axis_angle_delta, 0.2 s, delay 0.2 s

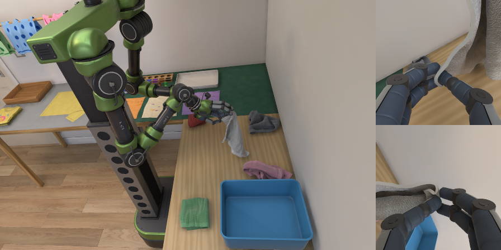R 491 -57 325, 96 -10 -25, 23 -19 95, 0, tips 0 -4 142, 12 10 147, -12 3 143. L 447 70 181, 92 -9 -39, -29 -83 -48, 0, tips 0 7 146, 12 -6 148, -12 -4 148. Base. Camera 508 -933 1062, -18 73 -66, 98 9 -17

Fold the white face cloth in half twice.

right position: -1.0 -0.8 -0.5; rotation: 0.02 0.08 1.00 6.6; thumb: 0.0 0.8 -0.3; index: 0.0 -1.1 -0.5; middle: 0.0 -0.4 -0.2
left position: 0.0 2.5 2.6; rotation: 0.89 -0.25 -0.39 13.9; thumb: 0.0 -1.9 -1.0; index: 0.0 1.5 -0.7; middle: 0.0 1.5 -0.7
base: 0.0 0.0 0.0
